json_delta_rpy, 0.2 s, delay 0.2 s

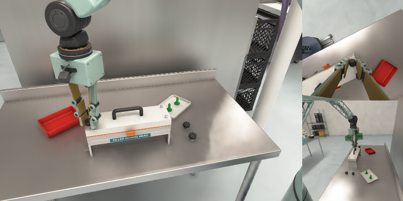R 741 -384 1016, 0 0 -100, 82 -58 0, 30. Base. Camera 674 234 1505, -19 -80 -57, -97 23 1

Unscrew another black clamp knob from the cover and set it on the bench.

{"arm": {"rotation": {"roll": 0.0, "pitch": 0.0, "yaw": 17.2}, "grip": 0.00}}
